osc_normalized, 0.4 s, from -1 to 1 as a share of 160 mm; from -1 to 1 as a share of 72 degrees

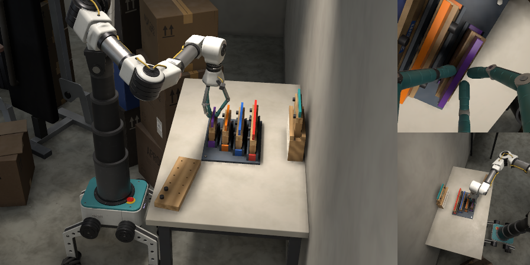R 482 -138 128, -2 -1 -100, -100 0 2, 15, tips 0 -19 200, 10 6 200, -10 6 200. Base. Camera 674 -2068 1381, -10 82 -57, 99 13 0

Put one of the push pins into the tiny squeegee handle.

[-0.191, -0.348, 0.096, 0.002, -0.008, 0.000, 0.69, 0.000, 0.021, 0.000, 0.000, 0.000, 0.000, 0.000, 0.000, 0.000, 0.000, 0.000, 0.000]
